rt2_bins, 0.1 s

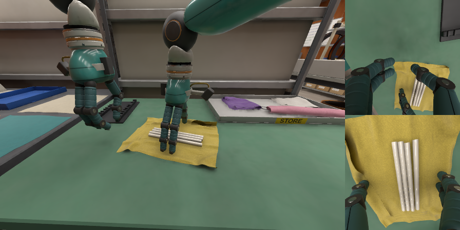R 499 -16 18, -1 0 -100, -94 35 1, 126, tips 0 -75 146, 12 74 147, -12 74 147. L 465 152 75, -2 -6 -100, 97 -26 0, 30, tips 0 25 146, 12 -23 147, -12 -23 147. Base. Head 0 26. Camera 200 0 212, 90 0 -44, 0 -100 0

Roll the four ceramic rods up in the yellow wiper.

0 129 127 129 128 128 128 0 128 128 128 128 128 128 128 128 128 128 128 128 128 128 128 194 128 128 128 128 128 128 128 128 128 128 128 128 128 128
